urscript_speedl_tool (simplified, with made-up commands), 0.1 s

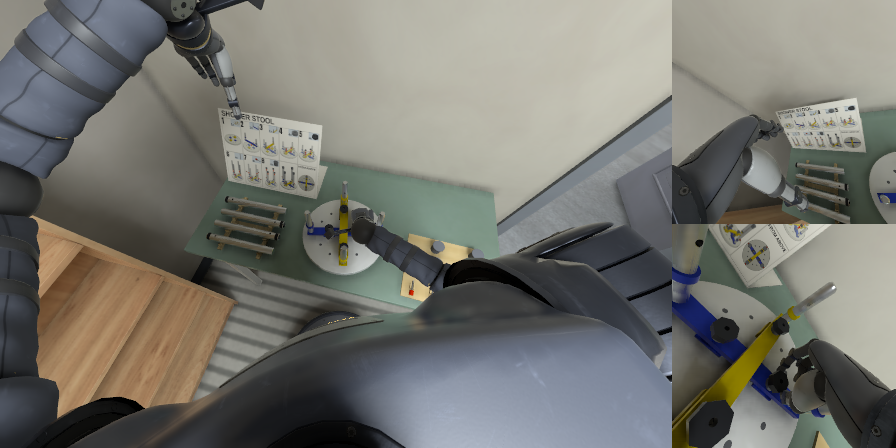R 88 749 379, 18 98 2, -8 -1 100, 7, tips 2 33 123, 22 66 125, 6 45 69, -10 42 62, -22 40 56. L -211 281 447, 0 100 0, 34 0 -94, 96, tips 15 12 123, 21 -106 124, 4 -106 125, -13 -107 122, -28 -104 102. Base. Head -20 62. Camera 820, 0 88 47, 100 0 0

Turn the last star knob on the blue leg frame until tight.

right: speedl(in_tool([0.000, 0.000, 0.000, 0.00, 0.00, 0.00]), a=5)
right: rq_move(205)
right: set_thumb([-0.009, -0.016, -0.001])
right: set_index([0.006, 0.017, 0.000])
right: set_middle([0.000, 0.000, 0.000])
right: set_ring([0.000, 0.000, 0.000])
right: set_little([0.000, 0.000, 0.000])
left: speedl(in_tool([0.000, 0.000, 0.000, 0.00, 0.00, 0.00]), a=5)
left: rq_move(0)
left: set_thumb([0.000, 0.000, 0.000])
left: set_index([0.000, 0.000, 0.000])
left: set_middle([0.000, 0.000, 0.000])
left: set_ring([0.000, 0.000, 0.000])
left: set_little([0.000, 0.000, 0.000])
set_base([0.000, 0.000, 0.00])
set_head([0.00, 0.00])
